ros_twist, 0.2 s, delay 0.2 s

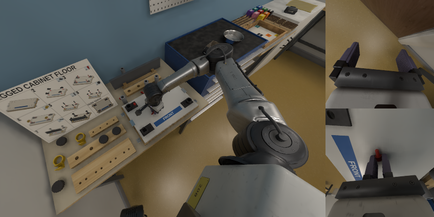R 425 -256 886, 0 0 -100, 100 -3 0, 14. L 78 362 393, -31 44 -84, 93 31 -19, 94. Base. Head -51 62. Camera 200 -50 1472, 30 -37 -88, -78 -63 0

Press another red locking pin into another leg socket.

right_twist: {linear: {x: -0.044, y: 0.076, z: 0.092}, angular: {x: -0.65, y: 0.10, z: -0.20}}
right_gripper: {position: 0.012}
left_twist: {linear: {x: 0.000, y: 0.000, z: 0.000}, angular: {x: 0.00, y: 0.00, z: 0.00}}
left_gripper: {position: 0.094}
cmd_vel: {linear: {x: 0.000, y: 0.000}, angular: {z: 0.00}}
head: {pan: 0.00, tilt: 0.00}
